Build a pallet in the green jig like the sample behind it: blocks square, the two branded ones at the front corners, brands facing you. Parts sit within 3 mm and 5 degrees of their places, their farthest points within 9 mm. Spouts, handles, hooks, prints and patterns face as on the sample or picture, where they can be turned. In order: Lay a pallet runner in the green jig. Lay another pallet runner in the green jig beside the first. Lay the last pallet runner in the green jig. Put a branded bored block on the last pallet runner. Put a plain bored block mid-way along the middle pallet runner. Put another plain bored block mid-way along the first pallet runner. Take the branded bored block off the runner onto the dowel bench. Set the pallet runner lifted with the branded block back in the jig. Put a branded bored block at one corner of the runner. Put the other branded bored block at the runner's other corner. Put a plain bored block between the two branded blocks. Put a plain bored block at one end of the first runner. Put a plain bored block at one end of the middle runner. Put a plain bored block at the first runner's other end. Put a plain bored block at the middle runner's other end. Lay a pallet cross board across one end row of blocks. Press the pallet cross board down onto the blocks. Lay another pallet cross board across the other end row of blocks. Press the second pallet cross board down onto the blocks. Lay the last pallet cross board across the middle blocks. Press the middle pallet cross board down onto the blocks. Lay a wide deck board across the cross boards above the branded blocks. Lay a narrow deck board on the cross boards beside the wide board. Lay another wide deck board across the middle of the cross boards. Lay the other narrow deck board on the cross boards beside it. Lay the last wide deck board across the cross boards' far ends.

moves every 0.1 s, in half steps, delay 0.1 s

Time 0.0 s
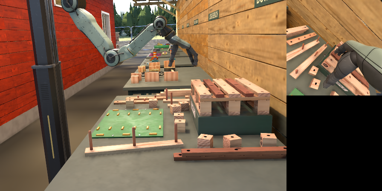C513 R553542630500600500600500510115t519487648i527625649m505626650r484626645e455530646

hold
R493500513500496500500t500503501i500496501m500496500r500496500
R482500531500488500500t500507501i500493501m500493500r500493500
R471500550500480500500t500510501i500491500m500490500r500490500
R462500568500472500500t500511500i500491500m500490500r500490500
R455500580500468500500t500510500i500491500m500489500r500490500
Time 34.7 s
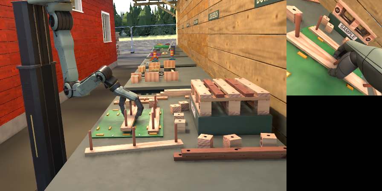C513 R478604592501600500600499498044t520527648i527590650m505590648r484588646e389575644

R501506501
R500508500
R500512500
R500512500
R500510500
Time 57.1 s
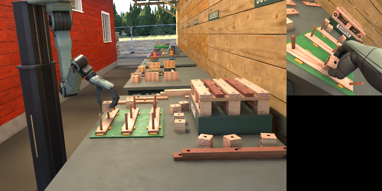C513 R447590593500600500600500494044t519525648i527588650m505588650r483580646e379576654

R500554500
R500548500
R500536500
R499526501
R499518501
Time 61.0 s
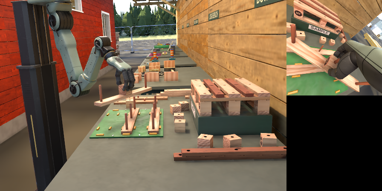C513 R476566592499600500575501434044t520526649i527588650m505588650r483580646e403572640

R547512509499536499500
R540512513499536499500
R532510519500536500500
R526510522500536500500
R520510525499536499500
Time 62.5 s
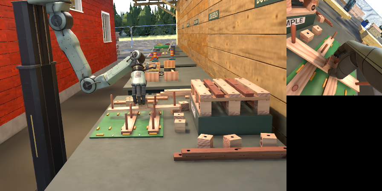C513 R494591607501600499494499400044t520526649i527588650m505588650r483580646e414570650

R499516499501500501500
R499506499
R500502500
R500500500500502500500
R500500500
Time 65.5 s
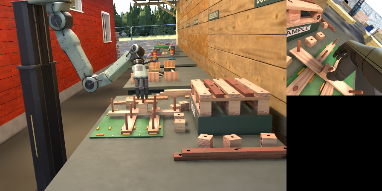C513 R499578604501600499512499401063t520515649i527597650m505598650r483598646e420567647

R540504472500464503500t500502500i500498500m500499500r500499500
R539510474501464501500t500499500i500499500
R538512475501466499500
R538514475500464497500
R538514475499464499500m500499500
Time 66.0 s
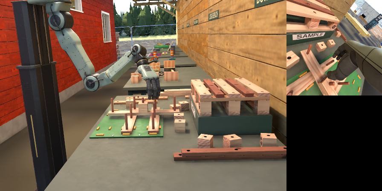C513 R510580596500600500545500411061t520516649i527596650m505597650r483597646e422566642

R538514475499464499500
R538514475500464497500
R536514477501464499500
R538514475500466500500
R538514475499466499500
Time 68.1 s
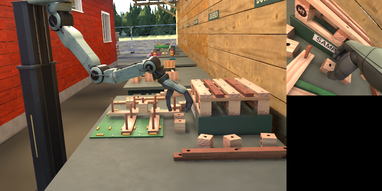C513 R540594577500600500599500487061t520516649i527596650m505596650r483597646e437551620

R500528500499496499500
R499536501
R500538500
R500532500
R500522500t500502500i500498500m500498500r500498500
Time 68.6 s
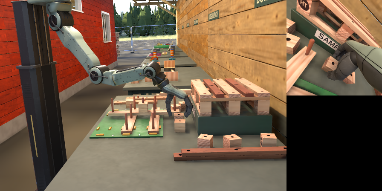C513 R540602577500600500599500489061t520516649i527596650m505596650r483597646e436551620

R500514500t500505500i500494500m500495500r500494500
Rt500508500i500491500m500492500r500491500
Rt500510500i500490500m500490500r500490500
Rt500511500i500500499m500489500r500490500
Rt500504499i500495499m500499500r500494500
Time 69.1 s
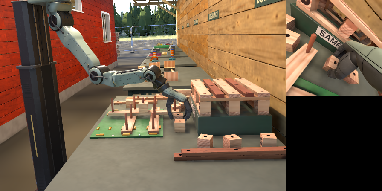C513 R540604577500600499599500489047t520522649i527588651m505588650r483587646e436552620

R500502500t501518496i500488497m501497498
R500498500t502530492i500480496m501492497
R499480501t502535490i499479495m501490497
R499456501t503535490i499477495m500488497
R496432501i499477494r500498500
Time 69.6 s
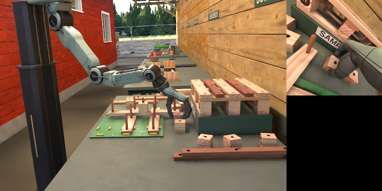C513 R540602577500600499599500489044t520525648i527587650m505588650r483582646e436552620

R487418502
R473414505
R455416509
R434432514501498501500
R417452517
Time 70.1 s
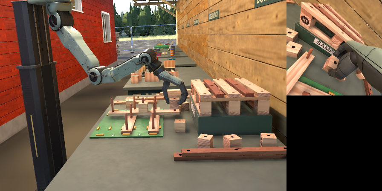C513 R532579578501600499599499489044t520525649i527587650m505588650r483580646e432555621

R407470522501498501500
R403484523
R401494522
R400498520500498503500
R400500523500496503500
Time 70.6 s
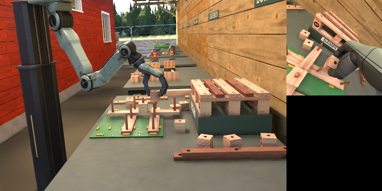C513 R506573584502600499599498490044t520525649i527587650m505588650r483580646e415565627

R401500522
R411502520503498503500
R428504517
R449508512
R465510508
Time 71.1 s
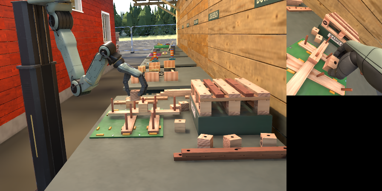C513 R482573590502600499600498492044t520525649i527587650m505588650r483580646e402571633

R479508505
R489504503
R496504501
hold
hold
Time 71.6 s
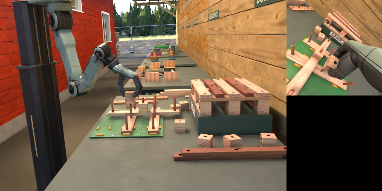C513 R478575591501600499600499492044t520525649i527587650m505588650r483580646e400572635

hold
R497504500
R496510501
R499512501
R500512500
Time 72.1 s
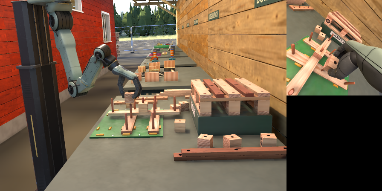C513 R478577591501600500600499492044t520525649i527587650m505588650r483580646e398572636

R500514500
R500516500
R500520500
R499528501
R499542501501500501500
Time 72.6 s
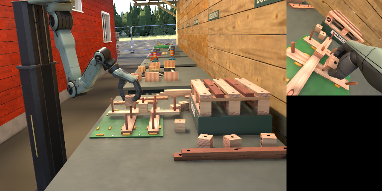C513 R478581591501600499600499492044t520525648i527587650m505588650r483580646e396573638

R500554500
R499562499
R497564500
R499560501
R499554501
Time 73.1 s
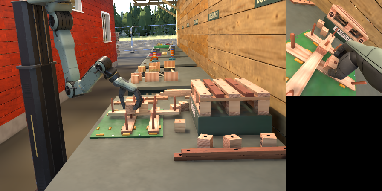C513 R478594591501600500600499492044t520525648i527587650m505588650r483580646e392574642

R499542501
R499530501
R499522501
R497518500
hold
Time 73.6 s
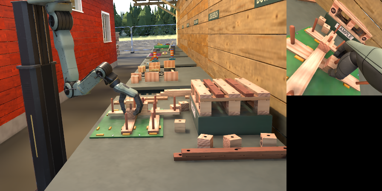C513 R478599591501600500600499492044t520525648i527587650m505588650r483580646e390575643

hold
R499508501t502518496i500488498m500494498
R499502501t500501500i500499500m500499500
Rt500499500i500501500m500501500r500501500
R497500500
R497496500t500500499m500501500r500502500
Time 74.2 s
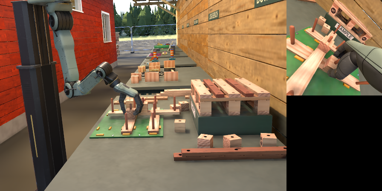C513 R478599591501600500600499492048t519523649i527589650m505589650r483581646e390575643

R500488500t500499500i500501500m500501500r500502500
R500472500t500495500i500504500m500504500r500505500
R501454496t500493500i500508499m500508499r500511500
R510440484500502500500t500491500i500510499m501509499r500513500
R522436468t500499500i500501500m501500500r500507499
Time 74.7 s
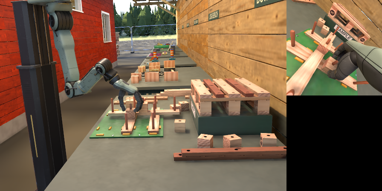C513 R478591590501600500600499492060t519517648i527596650m505596650r483590646e394574639

R540460444500504500500t500500501i500499500m500499500r500505499
R557492427500506500500t500501500m500498500
R569508428500506500500
R576512435500504500500
R584512445
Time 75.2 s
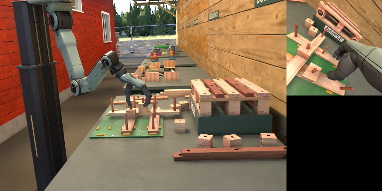C513 R493585573500600501599500487062t519516648i527597650m505596650r483597645e410566624

R590512450499504499500
R592512453
R592510456
R590510459497502497500
R587512461497504497500
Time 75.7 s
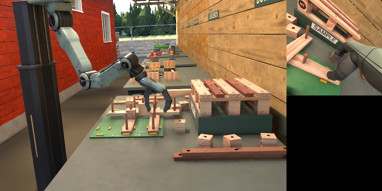C513 R517588559499600501599501485062t519516648i527597650m505596650r483597645e427553612

R579512467
R567512470497502497500
R549516478
R532518487499502499500
R520516494
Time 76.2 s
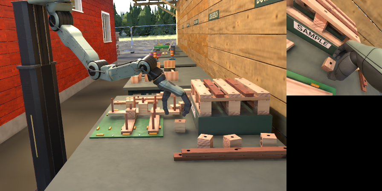C513 R535592551499600501599501483062t519516648i527597650m505596650r483597645e439540605

R511510497
R504506499
R501502499499500499500
R500502500
hold
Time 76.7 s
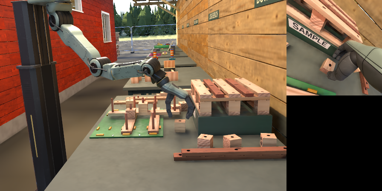C513 R538593550500600500598500483062t519516648i527597650m505596650r483597645e440539605

hold
hold
R500514500
R500528500500502500500
R500536500
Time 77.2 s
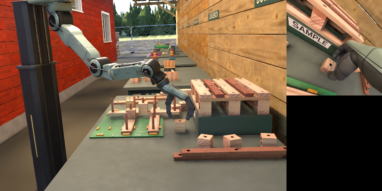C513 R538597550500600500598500482062t519516648i527597649m505596650r483597645e440539605

R499540501
R500532500
R500522500t500502500i500498500m500499500r500498500
R500512500t500505500i500495500m500495500r500495500
R500506500t500508500i500492500m500492500r500492500
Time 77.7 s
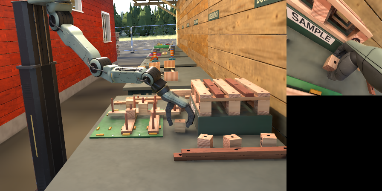C513 R538604550500600500598500482058t519517648i527594650m505595650r483595645e440539605

R500502500t500510500i500490500m500490500r500490500
Rt500511500i500489500m500489500r500489500
Rt500499500i500501500m500501500r500496500
Rt501513498i500496499m500499499
Rt502527493i500489497m500495497
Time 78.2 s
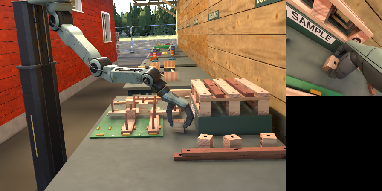C513 R538605550500600500598500482047t519523649i527589650m505589650r483584645e440539605

Rt503535490i499482496m500490497
R500488500t503532491i499481496
R499466501t503532491i499478495m501486497r500497500
R496442504
R490424513i500478495
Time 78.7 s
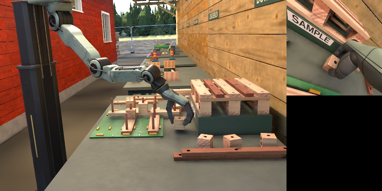C513 R537598551500600500598500482044t520526648i527588650m505588650r483583645e439540606

R482420524500498500500
R474430539500496500500
R466442547
R456454560501496501500
R449464570501494501500
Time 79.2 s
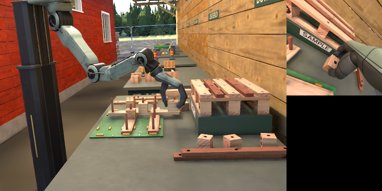C513 R529580562501600499599499484044t520525648i528588650m506588650r483582645e433550613

R442474578501492501500
R441480582503492503500
R444486576503494503500
R452490565501494501500
R464498549
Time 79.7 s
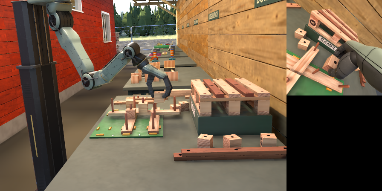C513 R514574582501600499600498490044t520525648i528588650m506588650r483582645e422561624

R475504534501496504500
R485506522
R493504510
R497502506
hold
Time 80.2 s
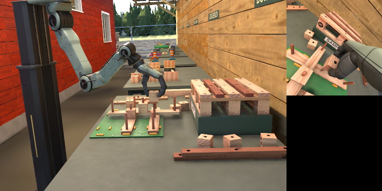C513 R510575588500600499600500492044t520525648i528588650m506588650r483582645e419564627

hold
R500500500
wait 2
R499506501501498499500
R499510501501496499500
R499512499
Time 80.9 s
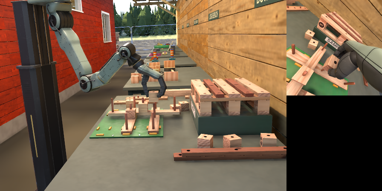C513 R509576588500600500600500494044t520525648i528588650m506588650r483582645e419564627

R499512499
R500514500
R500514500499500499500
R500520500
R499528501
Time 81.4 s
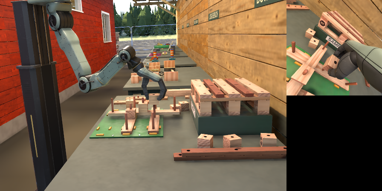C513 R509580588501600500600499494044t520525648i528588650m506588650r483582645e417565628

R499544501
R499558501
R500566500
R499566501
R499562501
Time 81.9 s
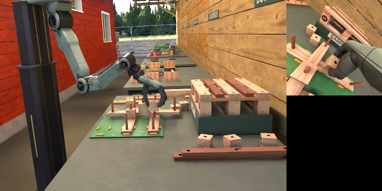C513 R509591588501600500600499494044t520525648i528588650m506588650r483582645e413567631

R499558501
R499546501
R499536501
R499526501
R499520501
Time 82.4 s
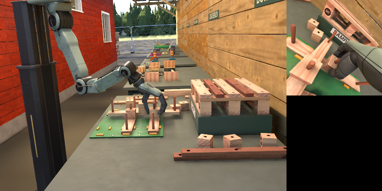C513 R509599588502600499600498494044t520525648i528588650m506588650r483582645e411568632

hold
hold
R500510500t501517496i500489498m500494498
R499504501t500501500i500499500m500499500
R499502501t500499500i500501500m500501500r500501500
R499500501
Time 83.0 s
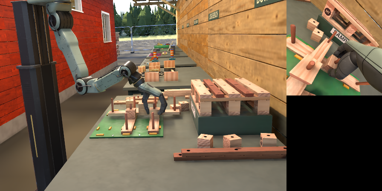C513 R510599588501600500600499494046t519523648i528589650m506589650r483582645e411568632

R499496501t501500500i500501500m500501500r500502500
R500490500t500499500m500501500r500502500
R500476500t500495500i500504500m500504500r500506500
R500464500t500491500i500508500m500507500r500512500
R500456500t500490500i500510500m500509500r500514500
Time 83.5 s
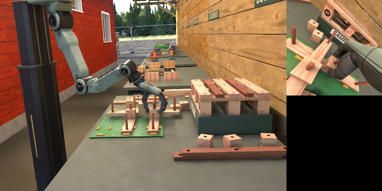C513 R509595588501600500600499494054t520520649i528593650m506593650r483587645e412568631

R500452500t500494500i500506500m500505500
R500460500t500498500i500501500
R500472500
R500488500501500501500
hold
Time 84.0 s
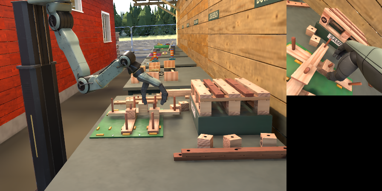C513 R509585588501600500600499494068t519513649i528599650m506599650r483599645e415566629

hold
R500498500
R500488500e500490500
R500476500e500476500
R500468500e500466500
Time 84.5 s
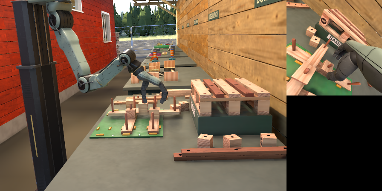C513 R509582588500600500600500494068t519513649i528599650m506599650r483599645e416563629

R500474500e500472500
R500488500e500486500
R500498500
hold
hold
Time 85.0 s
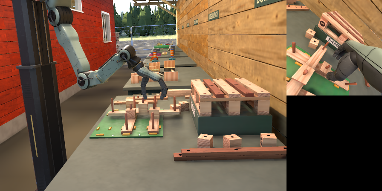C513 R509579588500600500600500494068t519513649i528599650m506599650r483599645e415560629

hold
B501500498
B503500492
B506500483
B508500474
R500500497 B511500466
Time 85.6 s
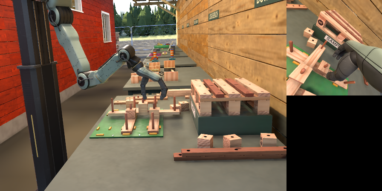C513 R508578583500600500600500490068t520513649i528599650m506599650r483599645e416560626

B514499458
R500500497 B517499451
B519499447
B520499443
B521499439
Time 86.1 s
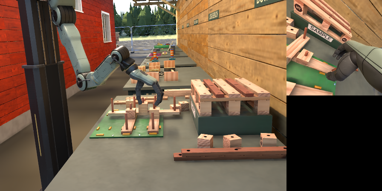C513 R500578554500600500596500473068t520513649i528599650m506599650r483599645e418560612

R498500499 B522499437
B522499436
B521499437
B521499439
B520499442
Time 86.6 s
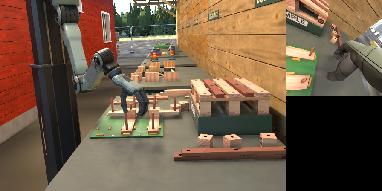C513 R482579518500600500587500450068t520513649i528599650m506599650r483599645e416560595

B519499446
B517499452
B514499459
B511499467
R501498504 B509499475
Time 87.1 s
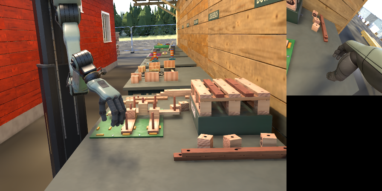C513 R462579494500600500576500435068t520513649i528599650m506599650r483599645e412560583

B506499484
B503500492
hold
hold
R505488518498498502500
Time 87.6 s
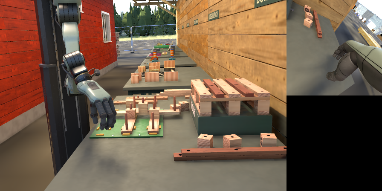C513 R457579490500600500573500431068t520513649i528599650m506599650r483599645e411560581

R513480541494494506500
R523486566489490509500
R530494586487486511500
R533502599485484513500
R533506605485482513500
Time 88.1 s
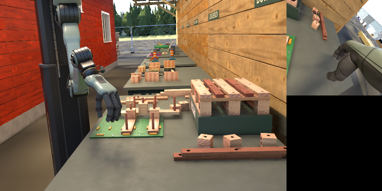C513 R462575506494599490578499438068t520513649i528599650m506599650r483599645e412565596

R535508607485482513500
R535508607483484513500
R535508607483482511500
R533508607483482511500
R531508598483484509500
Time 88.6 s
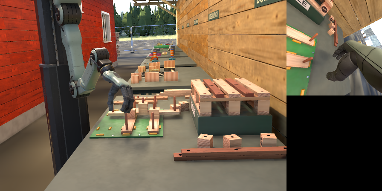C513 R471577535485595471588500452068t520513649i528599650m506599650r483599645e404570619

R530508592485486507500
R528508586485486507500
R526508580485486507500
R525506578488486505500
R523506578488488505500
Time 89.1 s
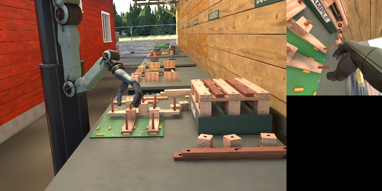C513 R479579559483587454593500464068t520513649i528599650m506599650r483599645e393570628

R523508578488488505500
R523508576488488505500
R523508576488488503500
R523508576486486503500
R523506576486486503500
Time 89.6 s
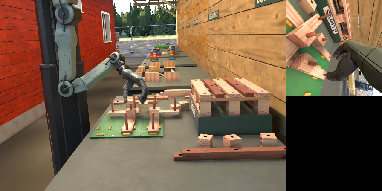C513 R485580580485579440597500476068t520513649i528599650m506599650r483599645e386569625

R523508578486488503500
R525508578486488503500
R525510576488488503500
R523512574488488503500
R518516559490490503500
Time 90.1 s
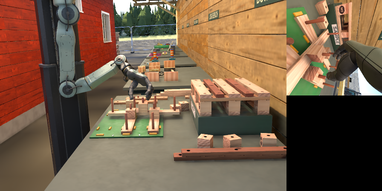C513 R492582602491569428599499488068t520513649i528599650m506599650r483599645e390569621

R511518539494494502500
R506516523496496500500
R503512512
R502506504
hold
